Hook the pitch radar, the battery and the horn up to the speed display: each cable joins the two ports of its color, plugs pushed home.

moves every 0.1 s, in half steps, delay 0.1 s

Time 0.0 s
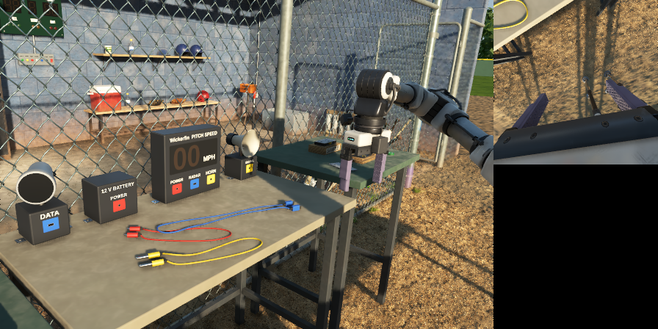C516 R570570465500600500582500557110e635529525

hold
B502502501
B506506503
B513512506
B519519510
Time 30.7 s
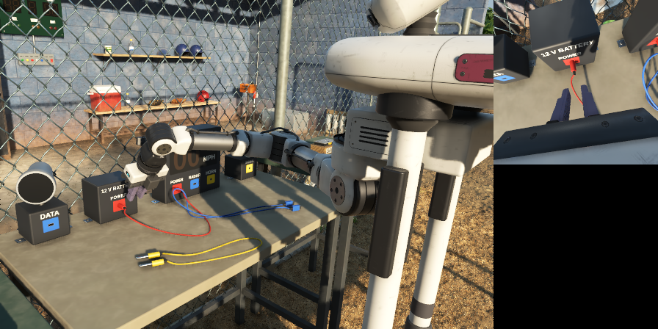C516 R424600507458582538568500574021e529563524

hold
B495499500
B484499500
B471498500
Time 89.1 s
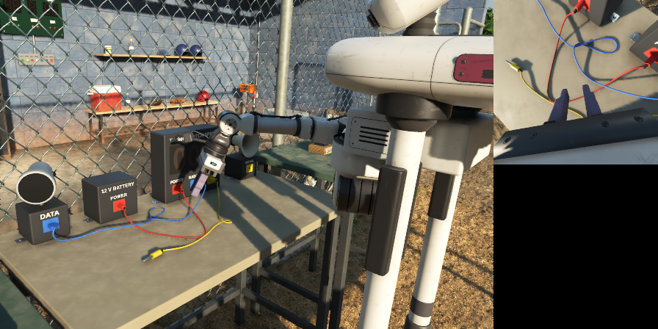C516 R463600515459591490475500597027e577552530

R455514379504444491500e396502504
R455514381504446491500e390502497
R458518383504450493500e392504490
R460524392505456495500e397502483
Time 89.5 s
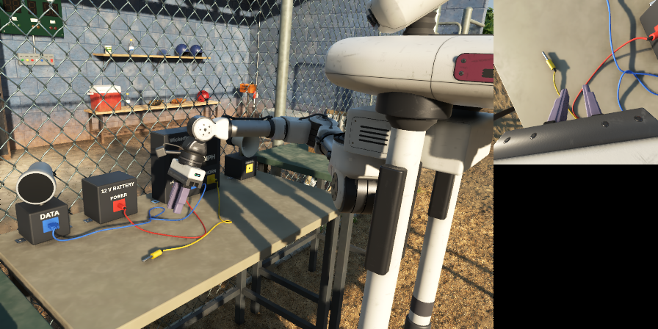C516 R452603485475594477434500575027e549552530

R468532415503470497500
R476536440502484500500
R487530464
R493520479500498500500
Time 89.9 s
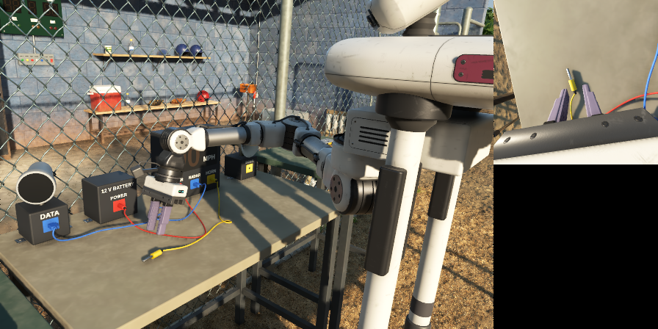C516 R446609470481595475421500561027e536554528

R496510491
hold
hold
hold
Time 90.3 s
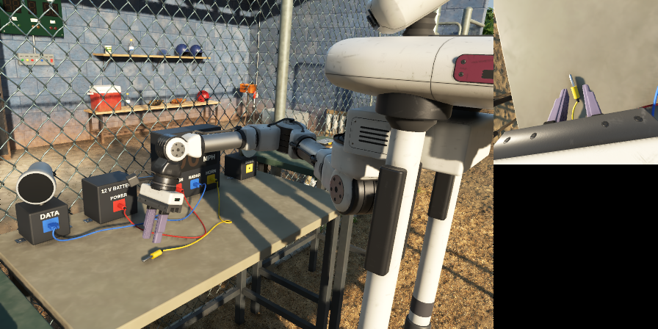C516 R445612467481595475420500561027e534555527

hold
R504506501493498506500
R507516502485494512500
R512528505477492516500
R512534505472490520500e561574513
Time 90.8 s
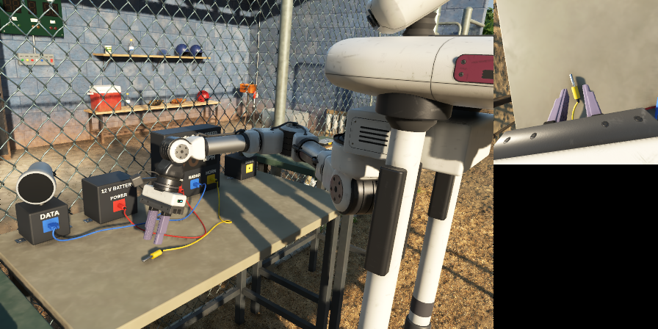C516 R446614467477592468419500558027e541564529

R507534502475494517500e549568506
R502528501485498512500
R502520500491498506500
R500512500495500503473
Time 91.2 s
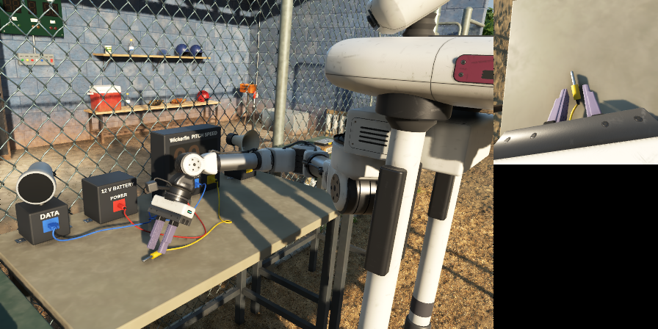C516 R447620468469583454417500555027e548574530

R500506500
hold
hold
hold
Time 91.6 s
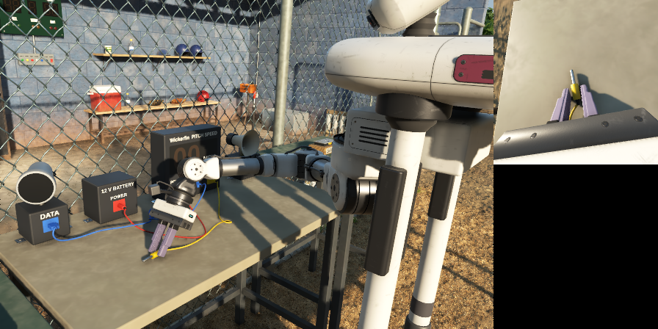C516 R448622468468582452417500555014e550577530

hold
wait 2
R501486506500502500500
R505468511500504500500
R511446520500510500500
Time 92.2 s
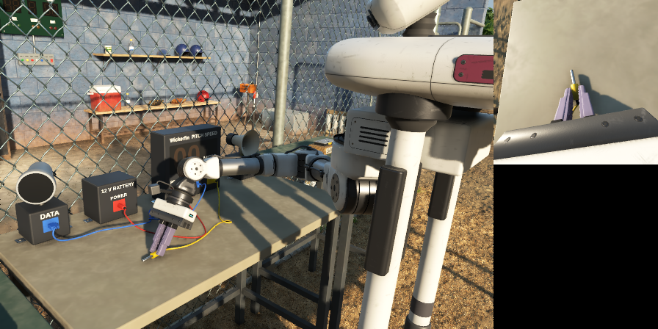C516 R448621468468582452417500556013e550576530

R516432531500514500500e531462507
R524434556500522500500e553462507
R537448579500530500500e578468505
R546468600498534500500e597480500
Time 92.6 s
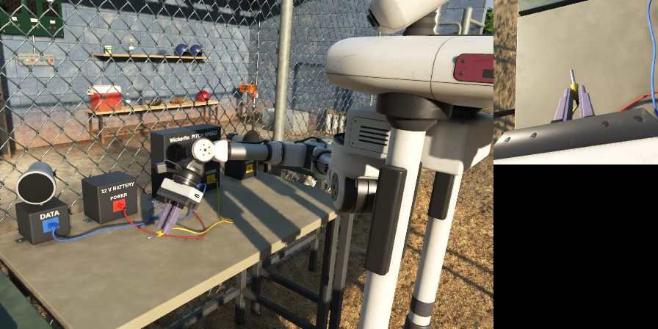C516 R452607478461582458426499567013e562568532

R550482609498536500500
R554490614500538500500
R554494616500540498500e591496483
R553492619500540498500e586488480
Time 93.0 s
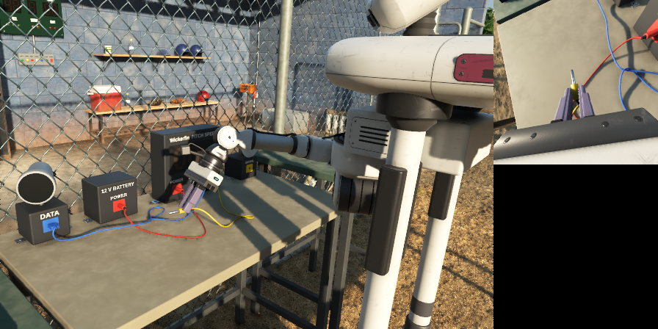C516 R462603498452581467444500583013e579567530

R555492618502538500500e577486478
R554492616502538500500
R554490616500540500500
R554488616500538500500e550488479
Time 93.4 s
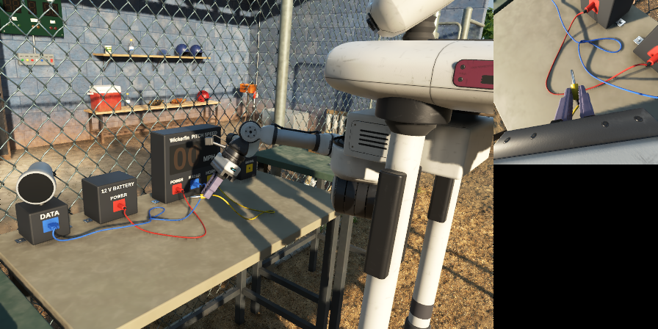C516 R474602524445582483470500595013e595566526

R554492616500538500500e545484480
R554492616500540500500e535486483
R554492616500540500500e528492487
R554492616502538500500e520490489
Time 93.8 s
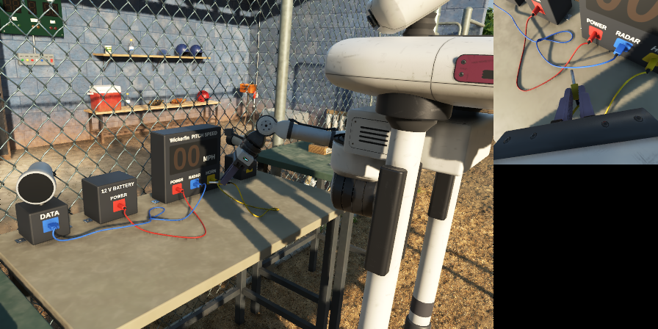C516 R486599549442581499499501600013e605564521

R557492618502538500500e513488493
R557490618500540500500e505484497
R554488616500540500500e498482500
R556490616502540500500e493484504
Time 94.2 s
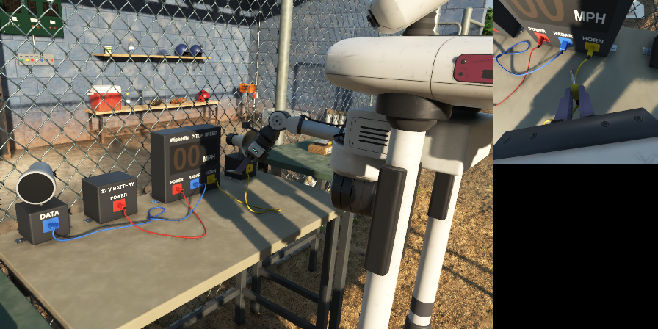C516 R498597574444582515527501596013e608561520

R556492616502540500500e491486504
R556492616500538500500e482484509
R554492616500538500500
R552492607502532500500
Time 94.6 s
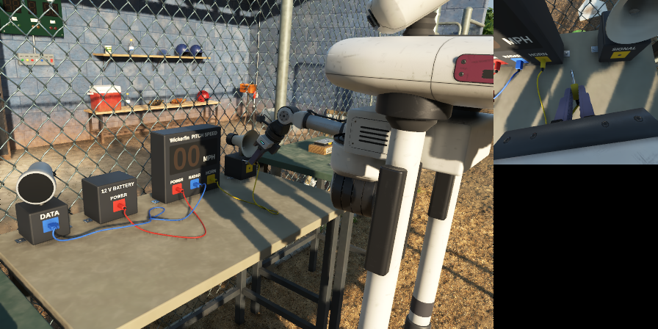C516 R511596599451582530554501584013e606558521

R544494592502522500500
R531498566502512500500e472496513
R519500541
R507498519
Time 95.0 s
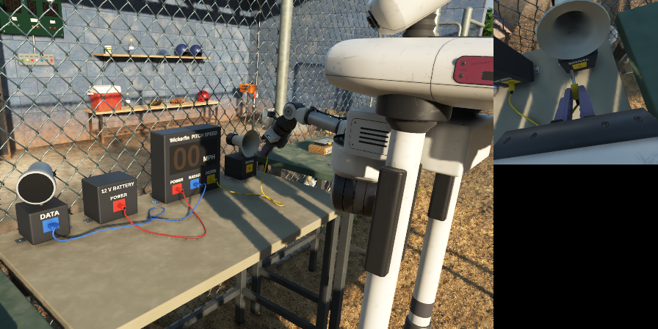C516 R521595619457582539568501574013e599558524

R501500506500500500500
hold
R500500498
hold
hold
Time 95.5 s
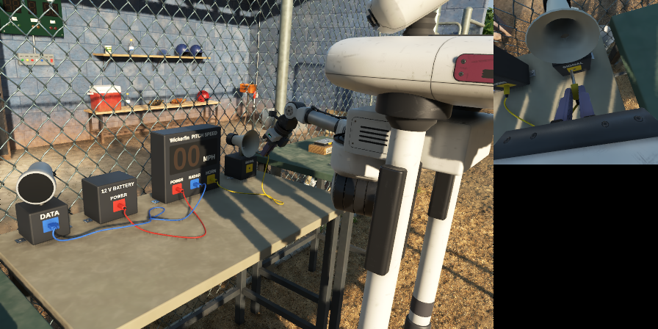C516 R522594621458582539568500573013e598558525

hold
R498514500
R497532503
R495554505
R492568508
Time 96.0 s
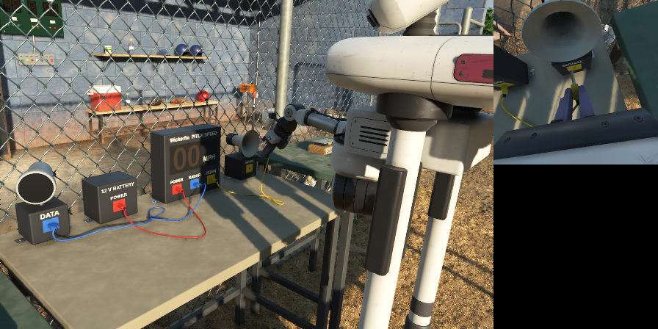C516 R521598621458582539568500573013e597559525

R488570511e485528508
R485558514500500498500
R484532517
R480512518
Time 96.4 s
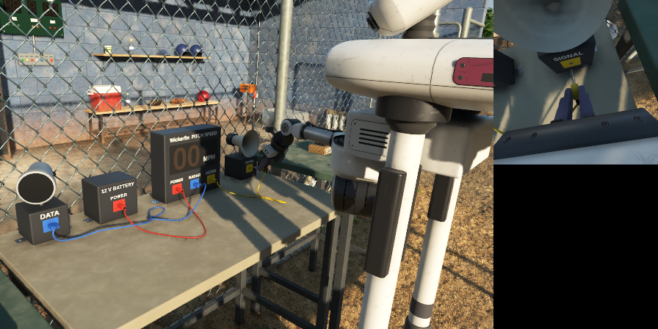C516 R519611624458582539568500573013e594566526

R484502517
R486500512
R490500509
R490500509
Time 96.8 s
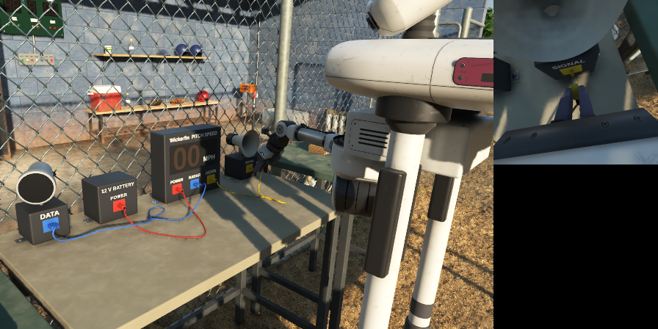C516 R515613627458582539568500573013e588567528

hold
hold
hold
R491500506
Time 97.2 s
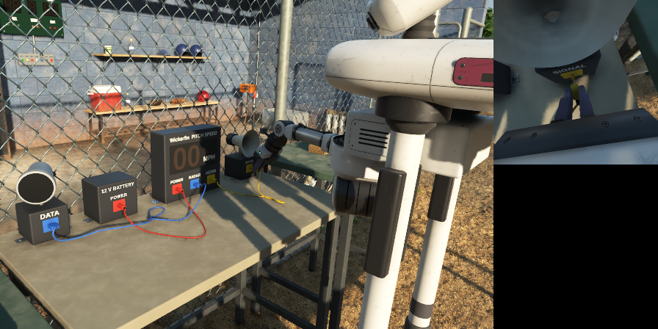C516 R514613628458582539568500573013e586567529

R485500512
R481500515
R481500515500500502500
R482500517
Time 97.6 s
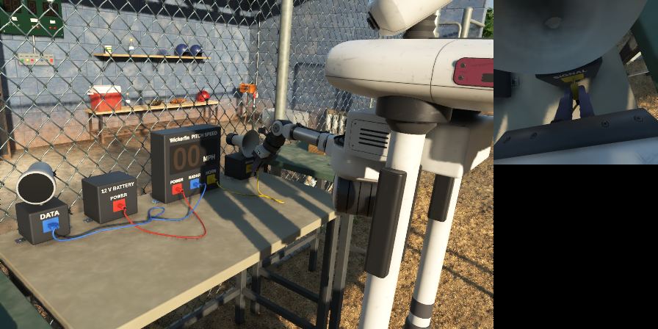C516 R513613630459583538568500573013e583567530

R478500518
R482500517
R485500514
R485500514
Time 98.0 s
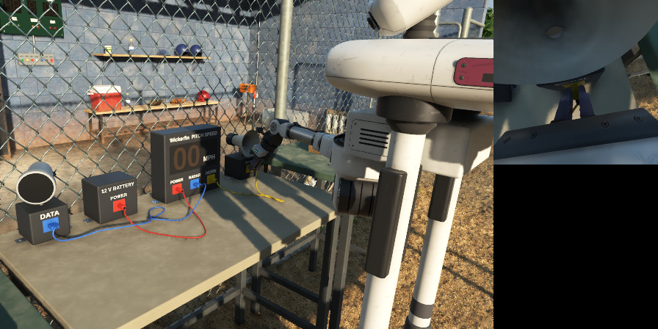C516 R511613632459583537568501574013e577567531

hold
hold
R490500509
R495500503
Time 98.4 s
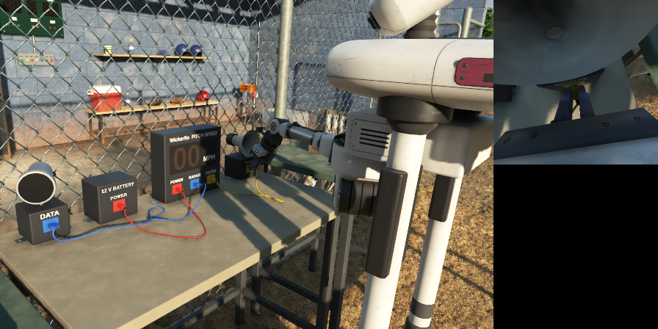C516 R511613632459583537568501574013e577567531

R498500500
R501500498
hold
hold
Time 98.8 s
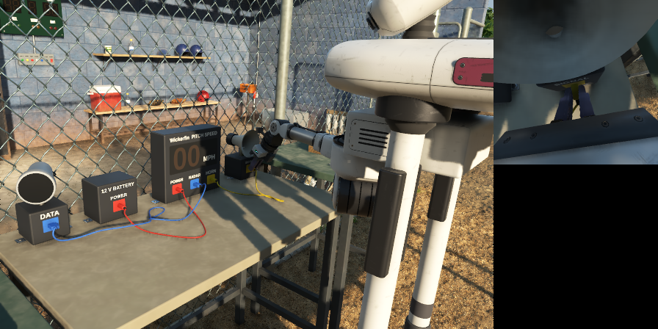C516 R511613632458582539568500573013e580567530

R500500498500500500510
R501500498500500500509
hold
hold
